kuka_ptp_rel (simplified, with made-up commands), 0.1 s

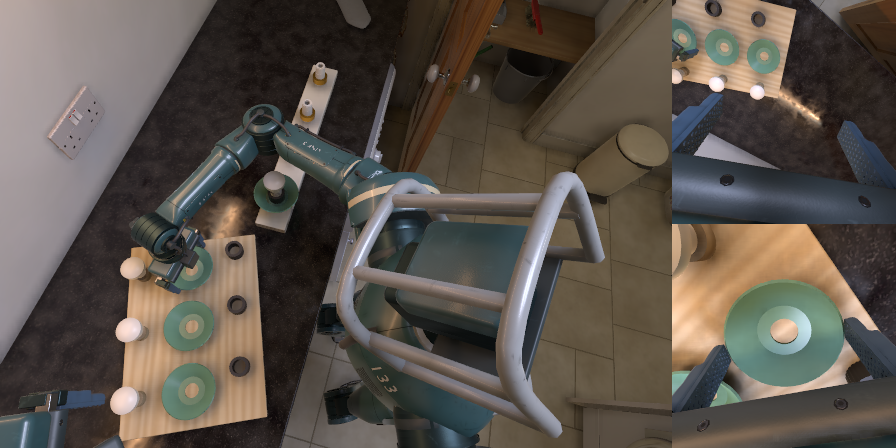R joints 77 48 -81 97 -99 90 76, 482 -230 43, 1 0 -100, -46 -89 -1, 109. L joints 152 5 -135 51 -24 110 -148, 446 102 476, 0 0 -100, 0 100 0, 110. Torso joints 422. Base. Camera 227 49 903, -11 -38 -92, -99 12 7

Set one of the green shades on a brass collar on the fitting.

R: PTP_REL {A1 -0.22, A2 0.06, A3 -0.08, A4 0.01, A5 -0.17, A6 -0.24, A7 -0.04}
R: GRIP(108.5)
